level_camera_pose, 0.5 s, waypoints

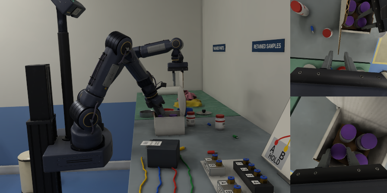R 76 347 1545, 38 90 23, 51 0 -86, 41. L 181 191 1658, 0 100 -7, -100 0 -1, 30. Base. Camera 429, -1 15 99, 100 4 0
R519587636538590523551500414041 L545548664500600493400500499030 B500500500

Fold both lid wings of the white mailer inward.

R519587636538590522552500414056
